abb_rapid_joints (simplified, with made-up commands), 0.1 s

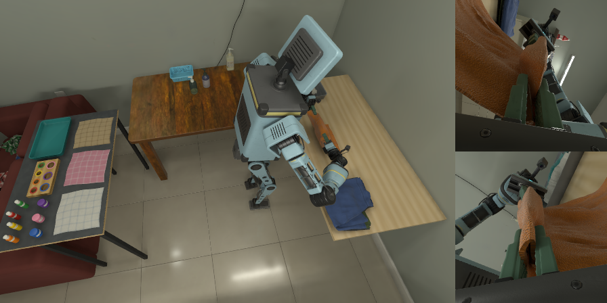R joints 46 53 -68 106 -24 41 -52, 359 -80 977, 0 100 -4, 56 -3 -83, 10. L joints 53 57 -77 105 -15 44 -23, 358 108 976, -2 -100 -4, 5 -5 100, 11. Torso joints 505. Base. Camera -341 -901 2207, 5 55 -83, 99 -15 -4
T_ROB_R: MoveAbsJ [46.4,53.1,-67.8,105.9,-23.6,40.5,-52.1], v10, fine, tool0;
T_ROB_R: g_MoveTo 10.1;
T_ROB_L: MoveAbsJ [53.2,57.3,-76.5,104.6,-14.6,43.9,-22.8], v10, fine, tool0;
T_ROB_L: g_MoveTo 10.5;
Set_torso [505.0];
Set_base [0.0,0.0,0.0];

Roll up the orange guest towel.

T_ROB_R: MoveAbsJ [47.0,53.2,-68.4,105.5,-21.2,40.6,-47.3], v40, fine, tool0;
T_ROB_R: g_MoveTo 5.7;
T_ROB_L: MoveAbsJ [53.9,57.5,-77.4,104.4,-11.9,43.6,-16.4], v40, fine, tool0;
T_ROB_L: g_MoveTo 5.9;
